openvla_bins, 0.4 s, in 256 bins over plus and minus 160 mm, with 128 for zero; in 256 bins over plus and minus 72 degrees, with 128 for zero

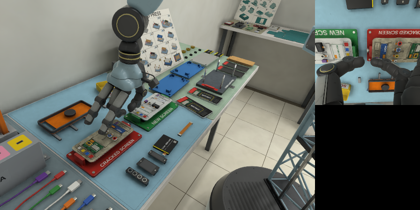R -99 22 693, -12 83 54, -61 37 -70, 13, tips 0 -19 158, 30 125 157, 0 17 161, -30 124 157. Camera 1285, 10 -82 -56

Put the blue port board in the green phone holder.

109 156 113 129 125 125 22 128 128 128 128 128 128 128 128 128 128 128 128
